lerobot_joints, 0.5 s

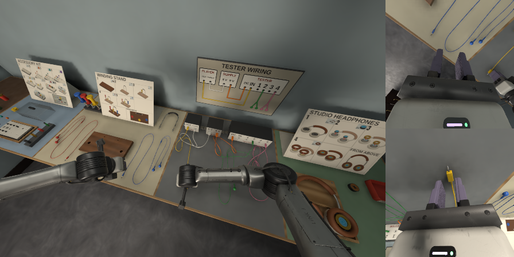R joints 57 15 -93 103 52 -84 -89, 386 28 40, 6 5 -100, 2 100 5, 24. L joints 90 69 -111 130 -123 70 -96, 423 322 179, 30 7 -95, 26 -97 1, 30. Torso joints 396. Base. Head 0 54. Camera 233 0 735, 58 0 -81, 0 -100 0
{"right_j1.pos": 56.8, "right_j2.pos": 15.4, "right_j3.pos": -93.1, "right_j4.pos": 103.3, "right_j5.pos": 52.5, "right_j6.pos": -83.5, "right_j7.pos": -88.7, "right_grip.pos": 26, "left_j1.pos": 89.5, "left_j2.pos": 68.8, "left_j3.pos": -110.9, "left_j4.pos": 129.8, "left_j5.pos": -122.8, "left_j6.pos": 70.3, "left_j7.pos": -96.2, "left_grip.pos": 32, "t1.pos": 396.1, "forward.pos": 0.0, "left.pos": 0.0, "turn_left.pos": 0.0, "pan.pos": 0.0, "tilt.pos": 54.4}

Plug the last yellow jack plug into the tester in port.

{"right_j1.pos": 55.6, "right_j2.pos": 12.8, "right_j3.pos": -93.8, "right_j4.pos": 96.7, "right_j5.pos": 54.9, "right_j6.pos": -83.5, "right_j7.pos": -90.8, "right_grip.pos": 26, "left_j1.pos": 89.5, "left_j2.pos": 68.8, "left_j3.pos": -110.9, "left_j4.pos": 129.8, "left_j5.pos": -122.8, "left_j6.pos": 70.3, "left_j7.pos": -96.3, "left_grip.pos": 32, "t1.pos": 396.2, "forward.pos": 0.0, "left.pos": 0.0, "turn_left.pos": 0.0, "pan.pos": -0.1, "tilt.pos": 54.4}
